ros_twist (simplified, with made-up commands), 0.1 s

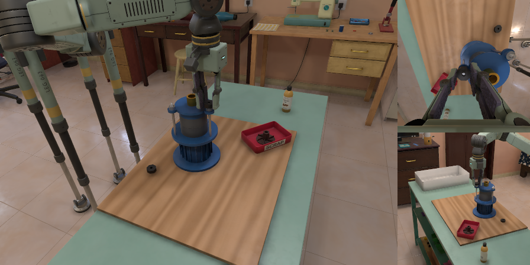R 698 52 230, 0 0 -100, -98 -19 0, 27. Base. Camera 1096 -421 572, -56 59 -58, 76 65 -6

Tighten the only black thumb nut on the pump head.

twist: {linear: {x: 0.000, y: 0.000, z: 0.000}, angular: {x: -0.01, y: -0.01, z: -0.33}}
gripper: {position: 0.000}
cmd_vel: {linear: {x: 0.000, y: 0.000}, angular: {z: 0.00}}
